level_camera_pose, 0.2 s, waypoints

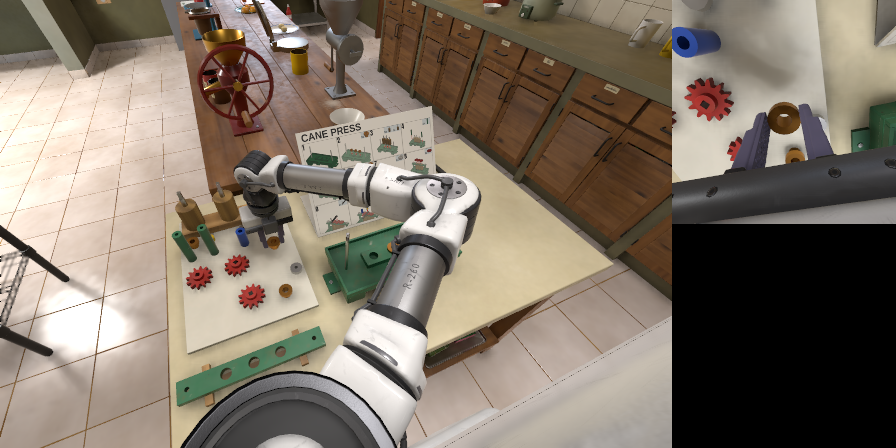R -162 588 462, -1 100 1, 93 0 38, 32. Base. Head -22 49. Camera 682, 0 75 66, 100 0 0
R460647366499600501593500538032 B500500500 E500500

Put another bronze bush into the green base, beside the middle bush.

R461633365500600500593500538000
